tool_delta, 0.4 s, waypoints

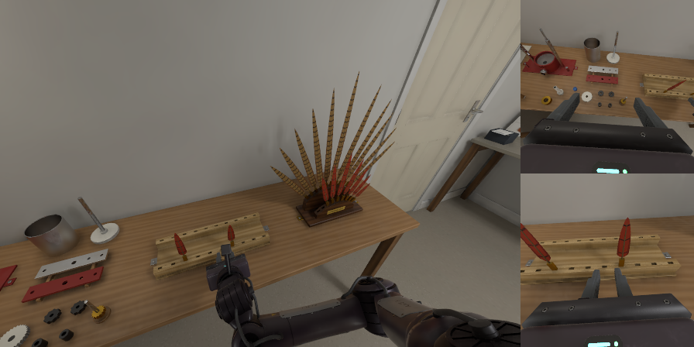R -113 575 353, -28 50 82, 94 -4 34, 26. L -506 319 84, -24 71 67, 94 0 34, 100. Base. Head -20 35. Camera 645, 0 58 81, 100 0 0

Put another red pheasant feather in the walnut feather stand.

R500387507502500504500 L500500500 B500500500
